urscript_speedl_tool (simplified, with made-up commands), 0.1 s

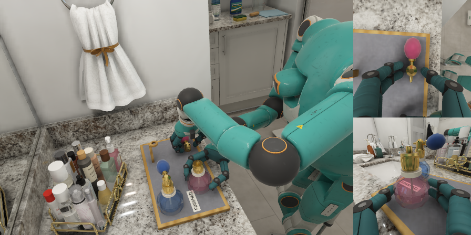R 9 592 562, -58 16 -80, -81 0 59, 66, tips 0 -43 145, 12 40 147, -12 40 147. L -20 598 728, -9 94 33, 97 0 25, 35, tips 0 26 145, 12 -26 146, -12 -26 146. Base. Camera 633, -5 55 83, 100 10 0

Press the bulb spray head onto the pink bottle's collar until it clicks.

right: speedl(in_tool([0.000, 0.000, 0.000, 0.00, 0.00, 0.00]), a=5)
right: rq_move(151)
right: set_thumb([0.000, 0.000, 0.000])
right: set_index([0.000, 0.000, 0.000])
right: set_middle([0.000, 0.000, 0.000])
left: speedl(in_tool([0.000, 0.000, 0.000, 0.00, 0.00, 0.00]), a=5)
left: rq_move(203)
left: set_thumb([0.000, 0.000, 0.000])
left: set_index([0.000, 0.000, 0.000])
left: set_middle([0.000, 0.000, 0.000])
set_base([0.000, 0.000, 0.00])
